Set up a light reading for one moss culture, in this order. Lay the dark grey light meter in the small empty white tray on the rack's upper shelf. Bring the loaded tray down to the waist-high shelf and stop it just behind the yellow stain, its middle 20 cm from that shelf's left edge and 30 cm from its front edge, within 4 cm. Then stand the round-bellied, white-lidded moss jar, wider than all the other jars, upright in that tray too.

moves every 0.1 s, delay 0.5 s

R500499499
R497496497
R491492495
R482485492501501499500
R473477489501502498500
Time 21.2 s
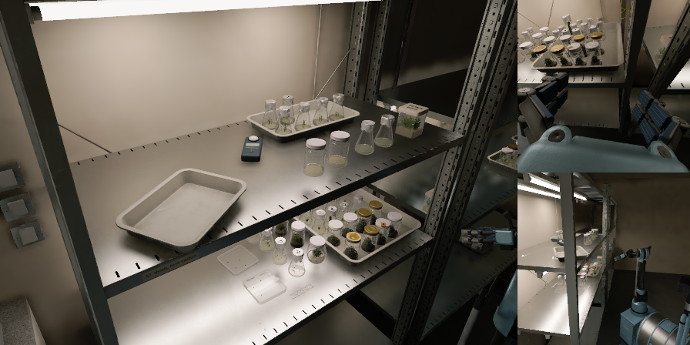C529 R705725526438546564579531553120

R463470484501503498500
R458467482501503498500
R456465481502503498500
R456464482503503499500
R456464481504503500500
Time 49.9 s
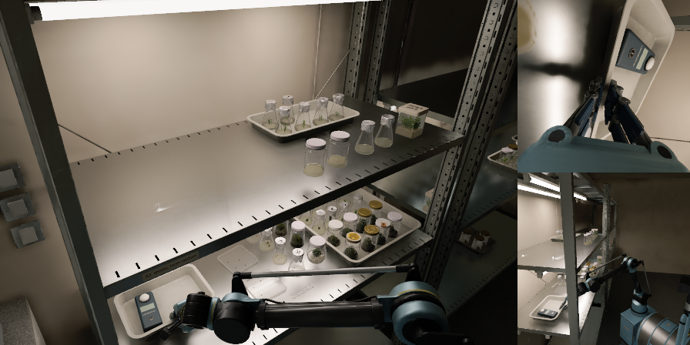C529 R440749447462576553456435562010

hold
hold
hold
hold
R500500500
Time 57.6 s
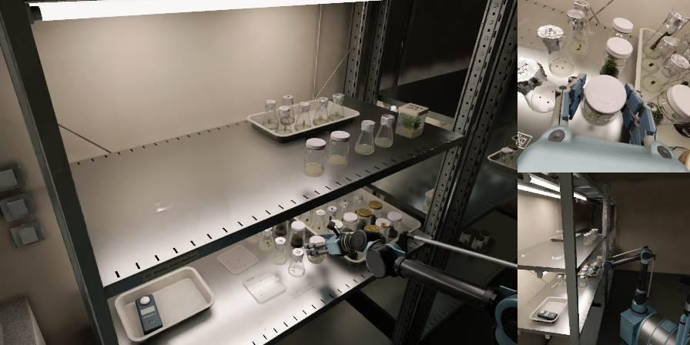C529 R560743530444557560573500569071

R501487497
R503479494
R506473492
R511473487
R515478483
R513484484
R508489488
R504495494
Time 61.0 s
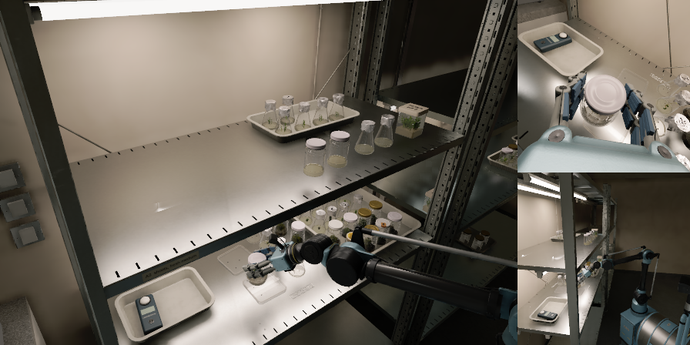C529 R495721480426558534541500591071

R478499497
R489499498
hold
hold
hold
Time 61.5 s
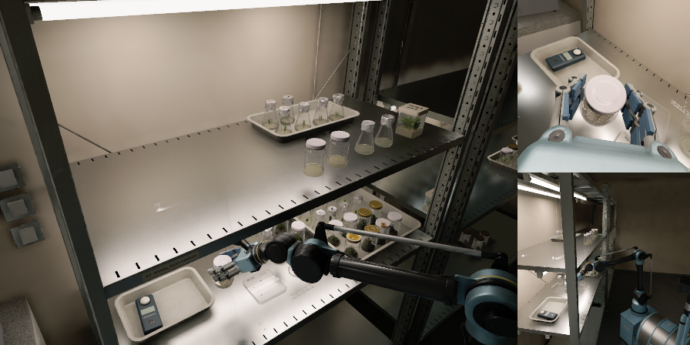C529 R469720476423558527534500594071

hold
R494500498500499500500
R486501496
R475502494500498500500
R467504493500497500500
R460509493500497500500
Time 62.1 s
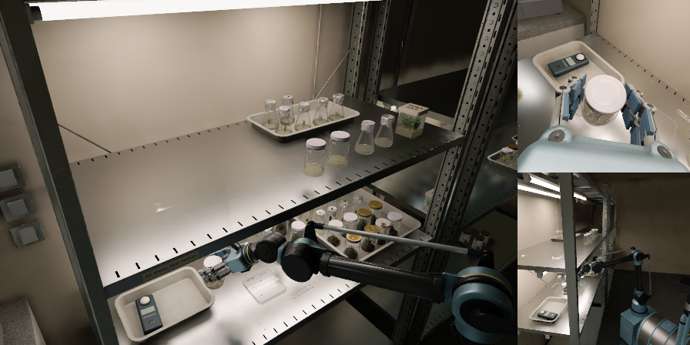C529 R465720475422557526532500595071

R458514491500497500500
R467518493500497500500
R479521495
R491523497
R497523498
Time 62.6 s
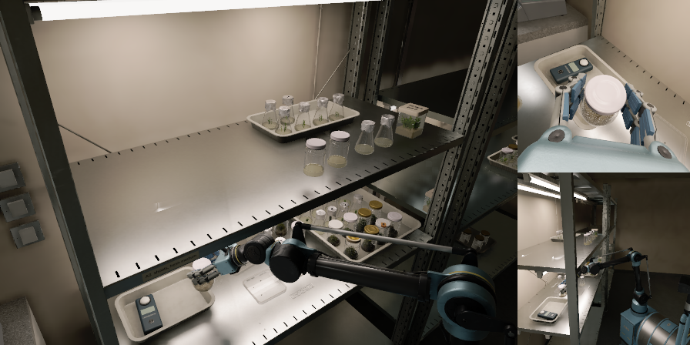C529 R451723473422558523528500596071

R501520499
R501518499
R500515499
R500513499500500500519
R500507498
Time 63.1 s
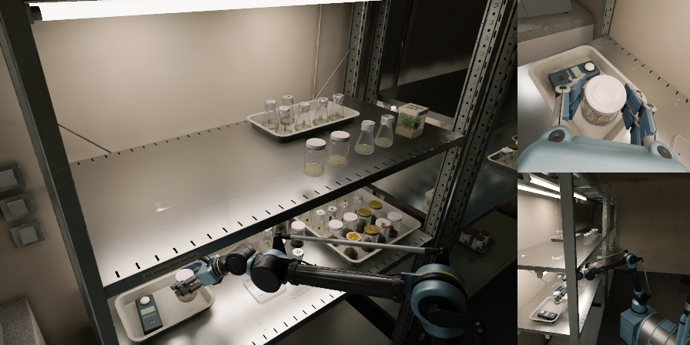C529 R441734471421557521526500597071

hold
hold
hold
hold
R505495498
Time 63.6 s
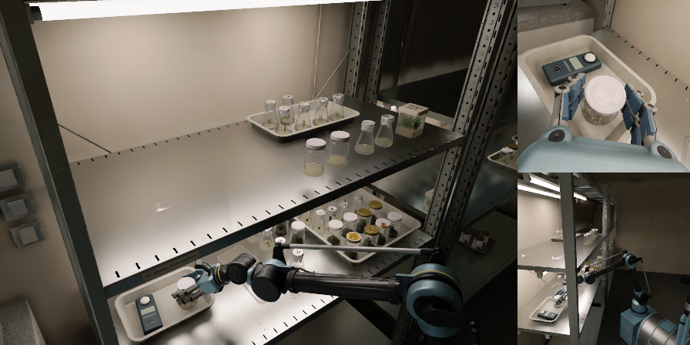C529 R441742471420557521526501597088

R511490496
R520482493
R527476490
R534471486
R536471483501499500508
R537472477501499501500
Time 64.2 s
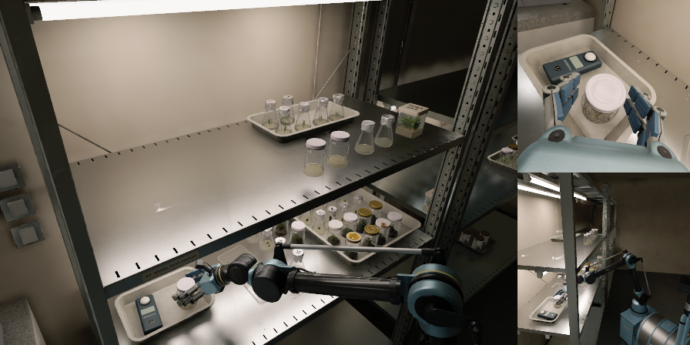C529 R444740471421557521526501597090

R535475471501498502515
R531479467501498503500
R526484469501498503500
R519490475
R512494484500499501500
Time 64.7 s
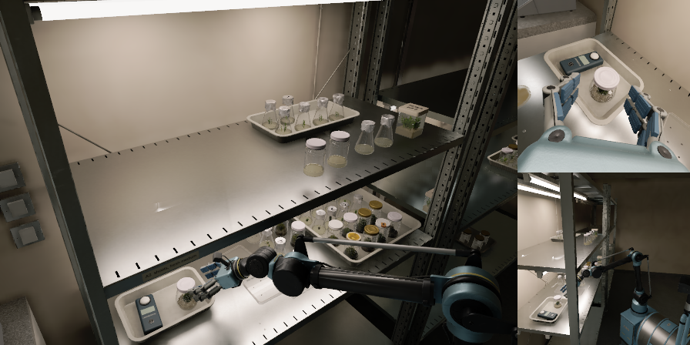C529 R461727464420557521525500597099

R505497491
R501498496500500500503
R499499498500500500500
hold
hold
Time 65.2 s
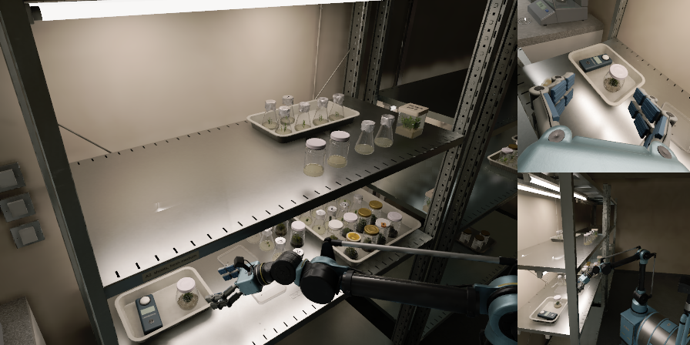C529 R473720451417553519522500597106

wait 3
R500500498
hold
hold
R499500499
hold
hold
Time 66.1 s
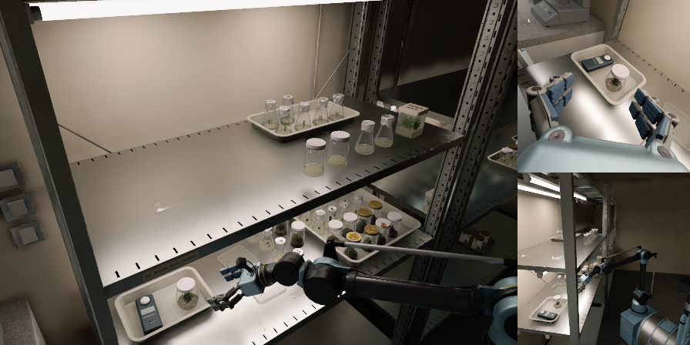C529 R474719450417553519522500598109

hold
hold
hold
hold
hold
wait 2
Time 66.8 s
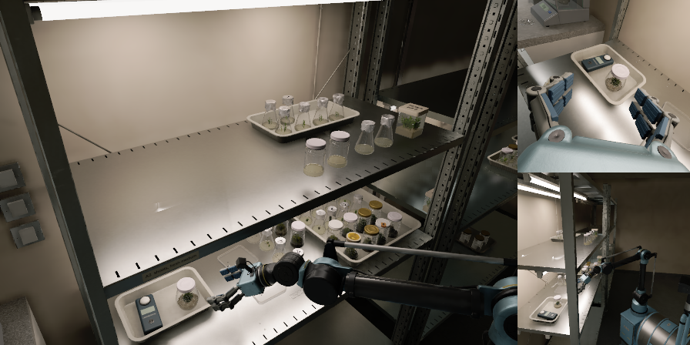C529 R474719450417553519522500598109

hold
hold
hold
hold
